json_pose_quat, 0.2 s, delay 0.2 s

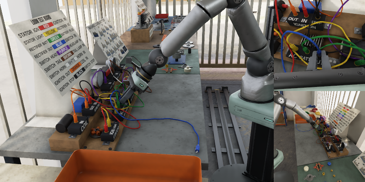R 624 -278 59, 58 -38 -73, -55 -84 0, 10. Base. Camera 1241 560 527, -59 -71 -39, -75 65 -5
{"arm": {"position": [0.624, -0.278, 0.059], "rotation": [0.105, 0.890, -0.265, 0.355], "gripper": 0.010}, "base": [0.000, 0.000, 0.000]}

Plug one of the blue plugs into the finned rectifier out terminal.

{"arm": {"position": [0.623, -0.278, 0.060], "gripper": 0.020}}
